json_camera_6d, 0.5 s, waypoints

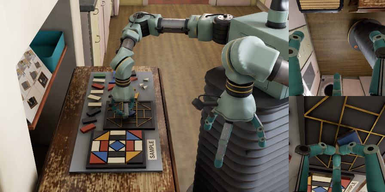R -86 79 1446, -1 85 52, 97 14 -22, 10, tips 0 -12 133, 12 7 133, -11 6 133. L 212 117 866, -1 85 52, -51 -45 73, 142, tips 0 82 147, 71 -41 147, -71 -41 147. Base. Camera 1600, 1 -85 -52
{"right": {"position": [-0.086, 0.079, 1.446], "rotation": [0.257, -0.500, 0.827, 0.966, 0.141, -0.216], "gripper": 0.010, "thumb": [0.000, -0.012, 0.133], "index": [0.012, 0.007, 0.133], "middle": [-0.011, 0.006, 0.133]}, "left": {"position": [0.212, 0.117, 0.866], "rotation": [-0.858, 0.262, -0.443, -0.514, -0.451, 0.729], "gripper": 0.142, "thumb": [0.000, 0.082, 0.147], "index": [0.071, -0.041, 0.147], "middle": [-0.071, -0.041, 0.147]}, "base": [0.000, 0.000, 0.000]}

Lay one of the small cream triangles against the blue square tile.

{"right": {"position": [-0.086, 0.079, 1.446], "rotation": [0.255, -0.500, 0.827, 0.967, 0.140, -0.214], "gripper": 0.014, "thumb": [0.000, -0.015, 0.133], "index": [0.014, 0.008, 0.133], "middle": [-0.013, 0.008, 0.133]}, "left": {"position": [0.212, 0.116, 0.866], "rotation": [-0.857, 0.261, -0.444, -0.514, -0.451, 0.729], "gripper": 0.142, "thumb": [0.000, 0.082, 0.147], "index": [0.071, -0.041, 0.147], "middle": [-0.071, -0.041, 0.147]}, "base": [0.000, 0.000, 0.000]}
